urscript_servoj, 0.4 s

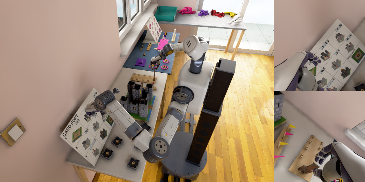R joints 101 90 -100 134 68 -61 40, 433 -321 145, 0 0 -100, 98 18 0, 16, tips 15 31 124, 24 62 125, 7 62 125, -10 40 66, -21 39 60. L joints 95 91 -67 105 93 -80 7, 463 479 297, 0 0 -100, -99 13 0, 74, tips 15 -3 124, 24 -91 126, 7 -91 125, -10 -40 66, -21 -39 59. Torso joints 558. Base. Camera -45 977 1060, 35 -67 -65, -90 -44 -2
servoj([1.7601, 1.5663, -1.7530, 2.3463, 1.1784, -1.0567, 0.7030]) # right
rq_move(213) # right
set_thumb([0.015, 0.031, 0.124]) # right
set_index([0.024, 0.062, 0.125]) # right
set_middle([0.007, 0.062, 0.125]) # right
set_ring([-0.010, 0.040, 0.066]) # right
set_little([-0.021, 0.039, 0.060]) # right
servoj([1.6545, 1.5923, -1.1755, 1.8329, 1.6177, -1.3899, 0.1241]) # left
rq_move(59) # left
set_thumb([0.015, -0.003, 0.124]) # left
set_index([0.024, -0.091, 0.126]) # left
set_middle([0.007, -0.091, 0.125]) # left
set_ring([-0.010, -0.040, 0.066]) # left
set_little([-0.021, -0.039, 0.059]) # left
set_torso([0.558])
set_base([0.000, 0.000, 0.0000])

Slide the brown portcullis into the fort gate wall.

servoj([1.7345, 1.5671, -1.7689, 2.3471, 1.1406, -1.0293, 0.7174]) # right
rq_move(255) # right
set_thumb([0.015, 0.040, 0.124]) # right
set_index([0.024, 0.054, 0.125]) # right
set_middle([0.007, 0.053, 0.125]) # right
set_ring([-0.010, 0.040, 0.065]) # right
set_thumb([0.015, -0.002, 0.124]) # left
set_index([0.023, -0.091, 0.126]) # left
set_base([0.000, 0.000, 0.0001])
